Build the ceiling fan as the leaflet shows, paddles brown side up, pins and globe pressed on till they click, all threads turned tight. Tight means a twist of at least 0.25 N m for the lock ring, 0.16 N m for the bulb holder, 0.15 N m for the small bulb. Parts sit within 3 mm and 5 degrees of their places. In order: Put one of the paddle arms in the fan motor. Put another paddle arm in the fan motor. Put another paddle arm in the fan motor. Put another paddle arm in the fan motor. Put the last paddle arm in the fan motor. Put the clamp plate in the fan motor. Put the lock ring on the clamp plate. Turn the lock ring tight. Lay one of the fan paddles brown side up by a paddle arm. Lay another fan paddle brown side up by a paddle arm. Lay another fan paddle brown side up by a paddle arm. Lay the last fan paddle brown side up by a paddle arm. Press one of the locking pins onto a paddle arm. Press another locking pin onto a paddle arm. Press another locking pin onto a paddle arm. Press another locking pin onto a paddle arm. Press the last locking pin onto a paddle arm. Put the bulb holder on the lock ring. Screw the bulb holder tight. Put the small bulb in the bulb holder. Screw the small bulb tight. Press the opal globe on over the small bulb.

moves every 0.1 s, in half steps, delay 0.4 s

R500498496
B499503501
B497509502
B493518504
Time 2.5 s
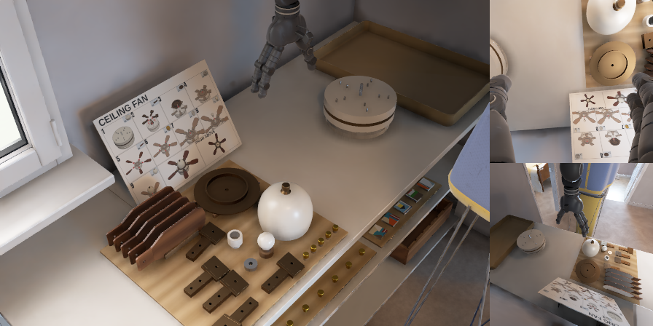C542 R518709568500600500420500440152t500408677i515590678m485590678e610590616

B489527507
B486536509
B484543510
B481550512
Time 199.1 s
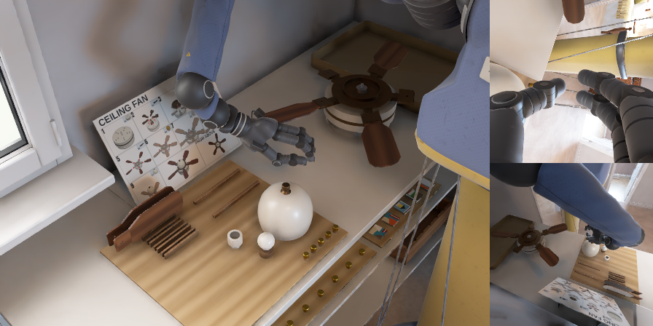C542 R528745528585553497551417480014t500481676i515517678m485518678e487624604

R444502390497492516500
R444502390500494518500
R444502388500494518500
R446502392498494518500e456526411
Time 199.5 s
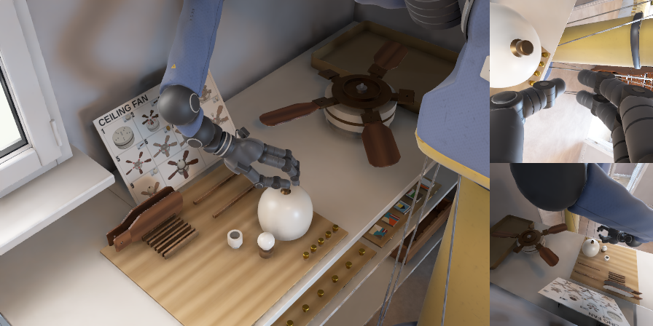C542 R516746507580560500560422483014t500481676i515517678m485518678e477634591

R451502400497494516500e460518413
R459500417499496514500e467508425
R473500444499498510500e478494450
R485498469499498506500e485486469
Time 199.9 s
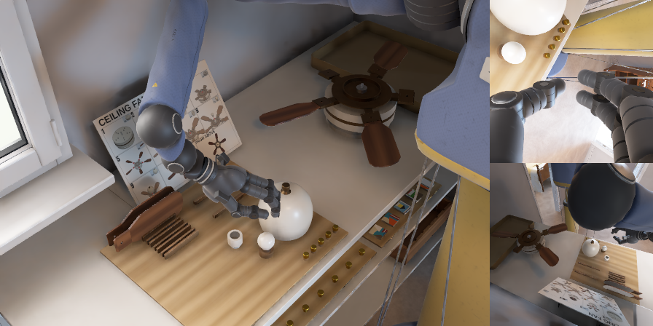C542 R501747480570571505571430488014t500481676i515517678m485518678e466643572

hold
hold
hold
hold
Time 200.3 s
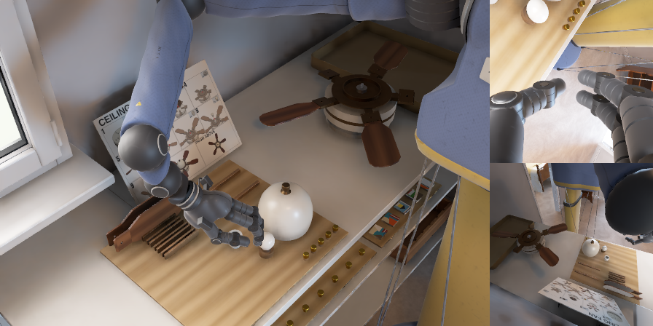C542 R491748462563577506577437491014t500481676i515517678m485518678e458645556

B500500498
B501502491
B503504480
B506506468
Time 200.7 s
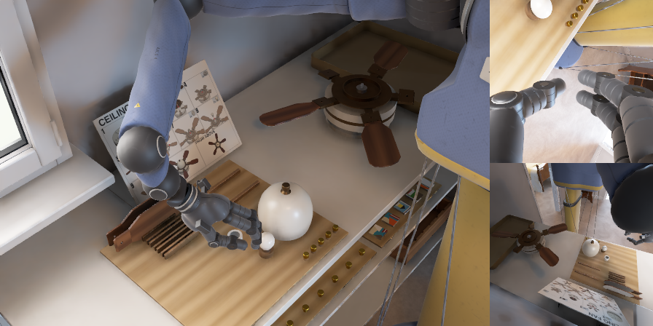C542 R491748460562578506578438491014t500481676i515517678m485518678e458644554

B507509458
B508511449
B510512441
B512513434
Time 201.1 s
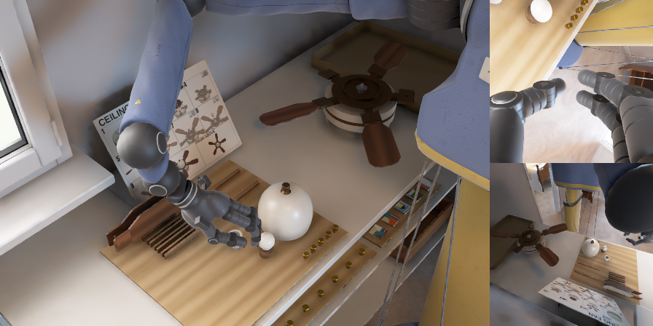C542 R490748464563578505578438489014t500481676i515517678m485518678e460644559

B512514427
R502498498 B513515424
B513515422
B513515422
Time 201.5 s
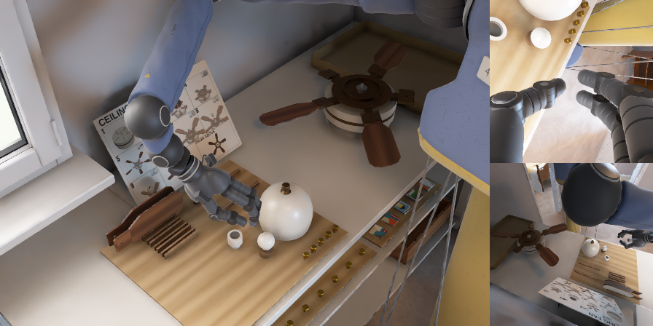C542 R490748478563578497576438479014t500481676i515517678m485518678e475644579

B513515425
B512514428
B511513433
B510512439
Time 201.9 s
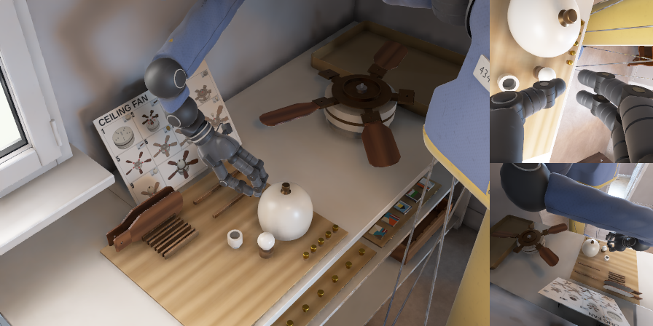C542 R495748507560578481568438461014t500481676i515517678m485518678e503644606

B509511447
B507509457
B506507467
B504504478
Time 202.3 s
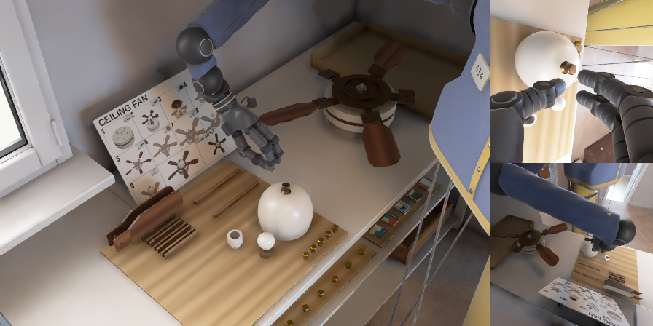C542 R506748530554578468558438447014t500481676i515517678m485518678e535644625

B502502489
hold
hold
hold
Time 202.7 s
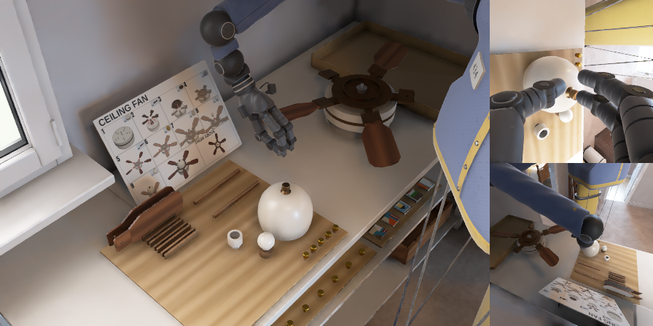C542 R515748542549578461550438439014t500481676i515517678m485518678e556644633

R485494491502500504500e486490495
R462492483505498508500e465480487
R433498472509498511500e441490473
R406506462513498515500e426504460
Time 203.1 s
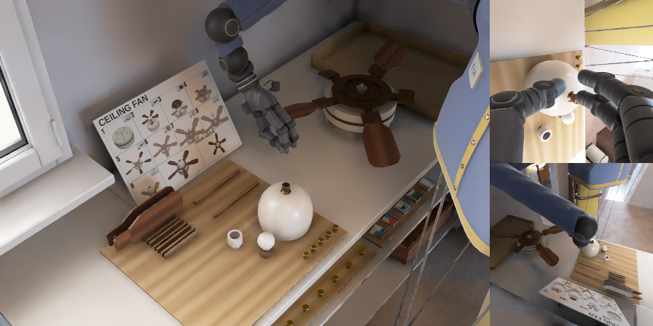C542 R516748544548578460549438439014t500481676i515517678m485518678e559644634

R392510457516496519500e417508451
R386512454516496521500e415508445
R385512452516496521500e417508441
R383512452516498523500e418502439
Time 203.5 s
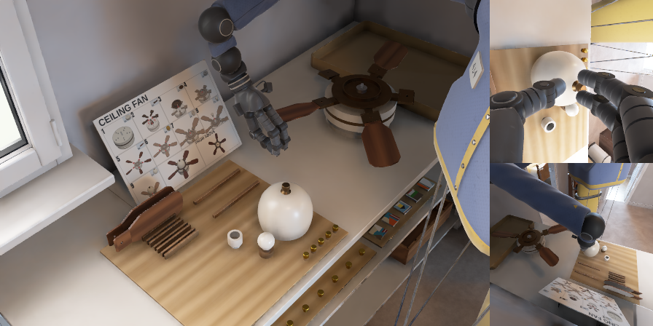C542 R507748541545582463552443437014t500481676i515517678m485518678e552641631

R384512454516498523500
R384510454516496523500
R388512454516496523500e417464427
R388514454516498523500e413428419
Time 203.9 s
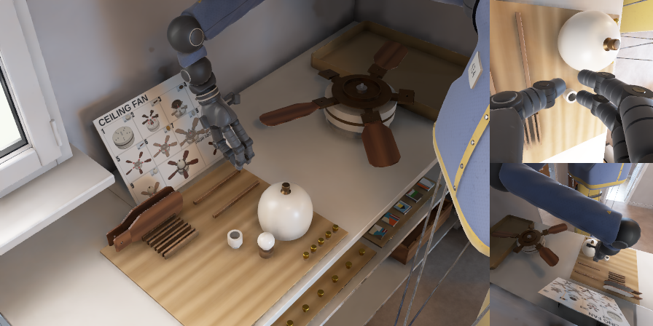C542 R482752532535590474561457433014t500481676i515517678m485518678e533643618

R384510456516496525500e416436413
R386512456516496525500e430470414
R400518461514498521500e445500423
R419522469510498517500e458512435
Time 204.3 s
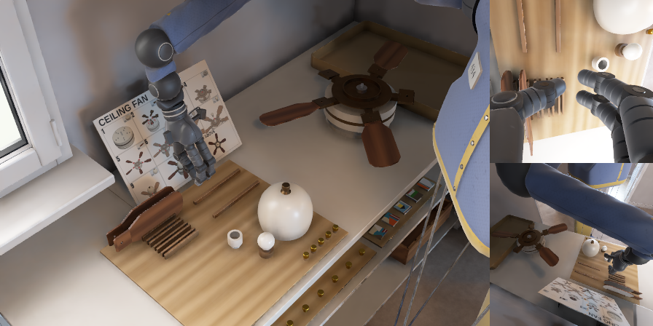C542 R456755522521597485568475431014t500481676i515517678m485518678e515640603

R450532480507498513500
R481534492
R500524498
hold
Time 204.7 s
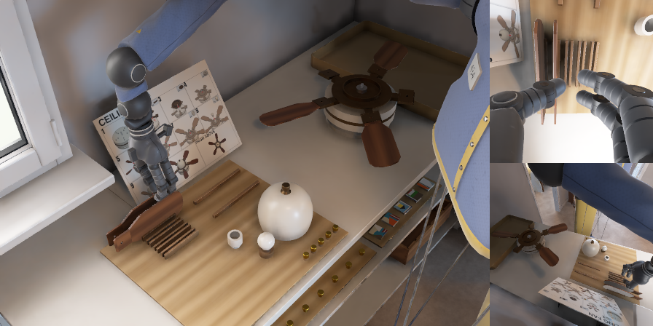C542 R431759514506600496572493431014t500481676i515517678m485518678e499631584

hold
R504498496
hold
hold
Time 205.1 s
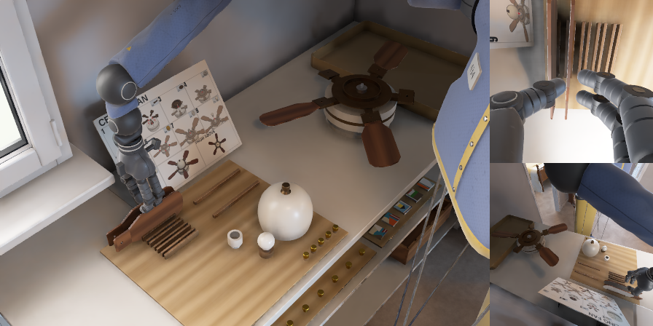C542 R423765511501600500573499431014t500481676i515517678m485518678e496634578

R504498500
hold
hold
hold
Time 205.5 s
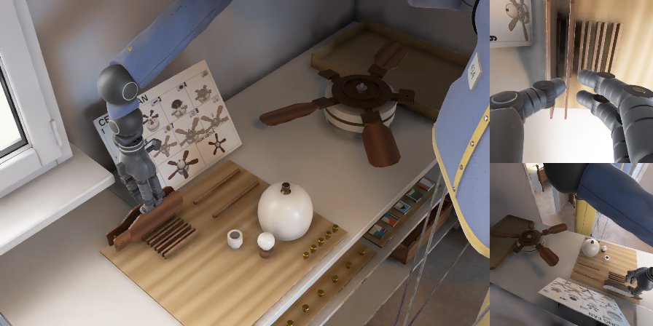C542 R423765511501600499573499431014t500481676i515517678m485518678e496635578

R502514498
R502530498
R502536498
R502530498
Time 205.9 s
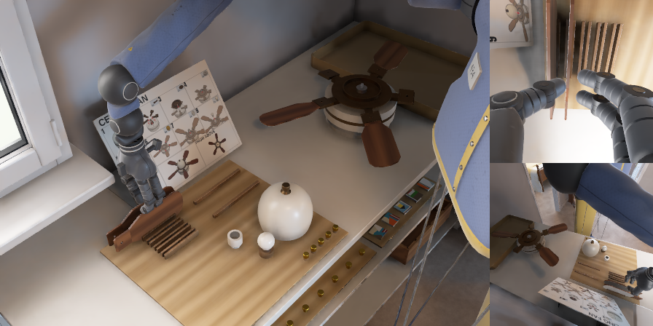C542 R424766511501600499573499431014t500481676i515517678m485518678e496635578

R502522498
R504516498
R504512498
R502510498
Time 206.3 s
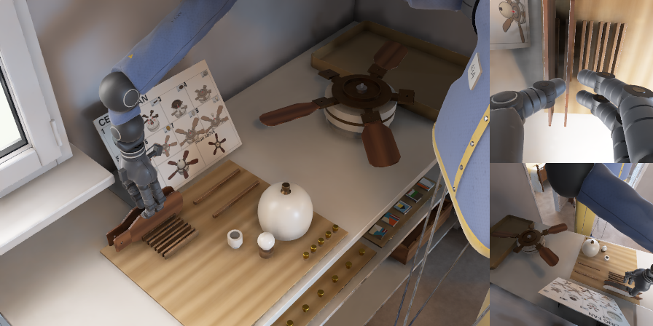C542 R424771511501600499573499431014t500481676i515517678m485518678e496638577

R502504498
hold
Rt500504500i500496500m500496500
Ri500495500m500495500
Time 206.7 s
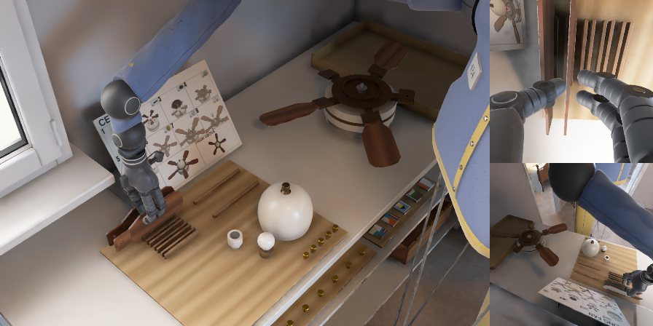C542 R424776511501600499573499431014t500481676i515517678m485518678e495641576

Rt500505500
Rt500505500i500495500m500495500
Rt500505500i500495500m500495500
Rt500499500i500495500m500495500
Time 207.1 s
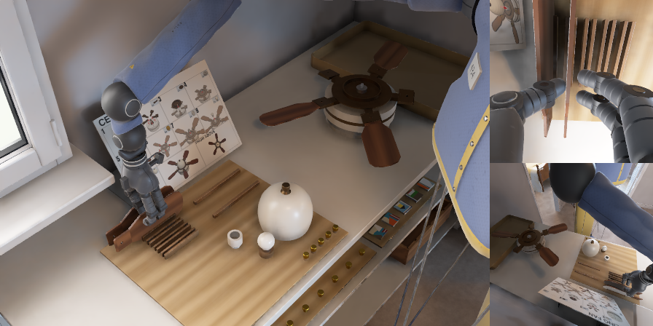C542 R424777511501600499573499431013t500482676i515517678m485517678e495642576

Rt500507497i500494498m500495498
Rt500523488i500483492m500484492
Rt500537477i500474485m500474485
Rt500539474i500471483m500471483
